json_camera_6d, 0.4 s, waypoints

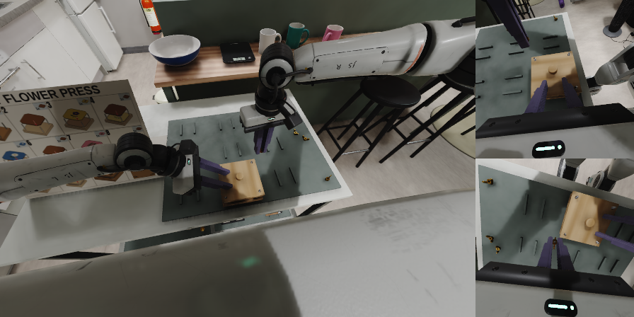R 73 -32 514, 1 54 84, -96 24 -15, 12. L -36 64 496, 65 30 70, 19 83 -53, 38. Base. Head -10 57. Camera 527, 0 -54 -84
{"right": {"position": [0.073, -0.032, 0.514], "rotation": [0.286, 0.807, -0.517, -0.958, 0.244, -0.149], "gripper": 0.012}, "left": {"position": [-0.036, 0.064, 0.496], "rotation": [0.737, -0.475, -0.481, 0.189, 0.827, -0.529], "gripper": 0.038}, "base": [0.000, 0.000, 0.000], "head": [-0.183, 1.002]}

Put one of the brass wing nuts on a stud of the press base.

{"right": {"position": [0.042, -0.019, 0.522], "rotation": [0.388, 0.777, -0.495, -0.922, 0.327, -0.209], "gripper": 0.008}, "left": {"position": [-0.037, 0.071, 0.506], "rotation": [0.748, -0.474, -0.464, 0.192, 0.824, -0.533], "gripper": 0.038}, "base": [0.000, 0.000, 0.000], "head": [-0.181, 1.000]}
